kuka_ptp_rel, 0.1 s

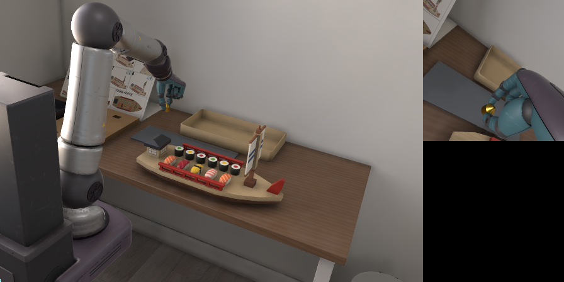R joints 2 12 14 100 -18 33 24, 567 86 175, 0 0 -100, 100 -1 0, 6, tips 15 31 124, 17 60 125, 6 45 63, -10 42 56, -22 41 51. Torso joints 505. Base. Camera -534 -589 721, 81 37 -46, 46 -88 10

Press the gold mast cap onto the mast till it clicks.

PTP_REL {A1 4.02, A2 -1.19, A3 0.32, A4 0.12, A5 5.62, A6 0.97, A7 -8.20}
GRIP(0.0)
SET_thumb({thumb_x 1.7, thumb_y 0.8, thumb_z -0.2})
SET_little({little_x -0.5, little_y 1.0, little_z 0.1})
